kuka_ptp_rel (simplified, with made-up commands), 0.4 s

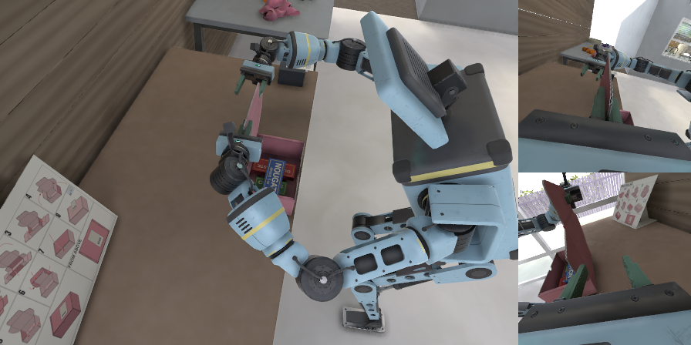R joints 115 47 -79 66 -24 63 -79, 662 -201 962, 15 96 -24, 99 -16 -2, 64. L joints 108 33 -54 79 -43 60 -57, 610 57 1060, -1 -99 -11, -100 0 1, 2. Torso joints 302. Base. Camera 478 802 1762, 8 -64 -77, -98 -19 6

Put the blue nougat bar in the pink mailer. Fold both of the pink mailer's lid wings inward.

R: PTP_REL {A1 -0.41, A2 0.06, A3 0.51, A4 7.96, A5 -0.75, A6 -0.45, A7 1.50}
L: PTP_REL {A1 -0.03, A2 0.09, A3 0.03, A4 0.08, A5 0.06, A6 0.00, A7 -0.03}
L: GRIP(0.0)
